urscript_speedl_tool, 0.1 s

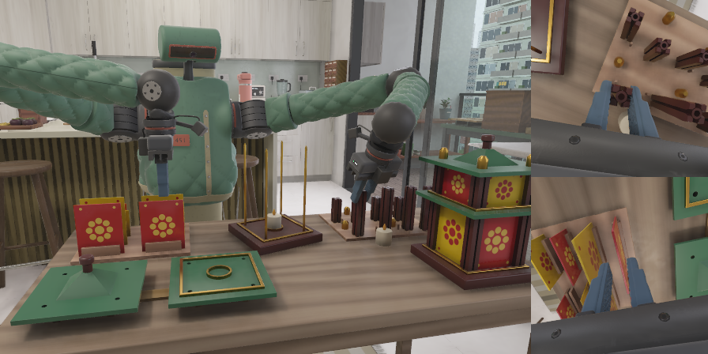R -220 207 795, 0 100 0, 21 0 -98, 20. L 233 246 888, -18 89 42, 92 0 38, 21. Camera 1115, 0 22 98, 100 -1 0

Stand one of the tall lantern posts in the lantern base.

speedl(in_tool([0.000, 0.000, 0.000, 0.00, 0.00, 0.00]), a=5) # right
rq_move(209) # right
speedl(in_tool([0.009, -0.001, -0.007, 0.00, 0.00, 0.00]), a=5) # left
rq_move(255) # left
